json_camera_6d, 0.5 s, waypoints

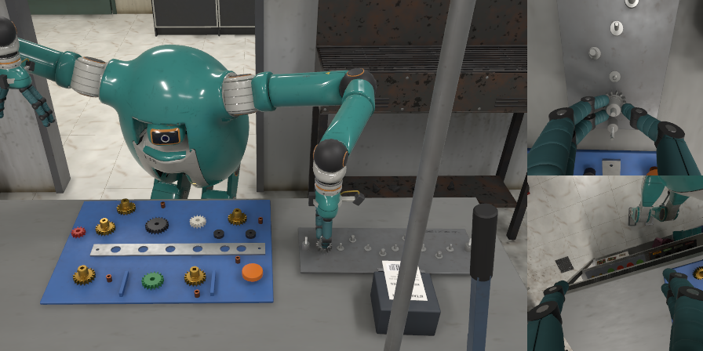R -645 -160 1463, 0 83 56, 97 14 -20, 126, tips 0 -75 146, 12 74 147, -12 74 147. L 145 149 1295, 1 82 57, -3 57 -82, 16, tips 0 17 145, 12 -16 147, -12 -16 146. Base. Camera 902, 0 -83 -56
{"right": {"position": [-0.645, -0.160, 1.463], "rotation": [0.245, -0.543, 0.803, 0.970, 0.138, -0.202], "gripper": 0.126, "thumb": [0.000, -0.075, 0.146], "index": [0.012, 0.074, 0.147], "middle": [-0.012, 0.074, 0.147]}, "left": {"position": [0.145, 0.149, 1.295], "rotation": [1.000, 0.008, -0.027, -0.027, 0.574, -0.819], "gripper": 0.016, "thumb": [0.000, 0.017, 0.145], "index": [0.012, -0.016, 0.147], "middle": [-0.012, -0.016, 0.146]}, "base": [0.000, 0.000, 0.000]}

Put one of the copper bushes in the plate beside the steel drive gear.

{"right": {"position": [-0.645, -0.160, 1.463], "rotation": [0.245, -0.543, 0.803, 0.970, 0.138, -0.202], "gripper": 0.126, "thumb": [0.000, -0.075, 0.146], "index": [0.012, 0.074, 0.147], "middle": [-0.012, 0.074, 0.147]}, "left": {"position": [0.137, 0.132, 1.282], "rotation": [1.000, 0.008, -0.026, -0.026, 0.574, -0.819], "gripper": 0.022, "thumb": [0.000, 0.020, 0.145], "index": [0.012, -0.019, 0.146], "middle": [-0.012, -0.018, 0.146]}, "base": [0.000, 0.000, 0.000]}
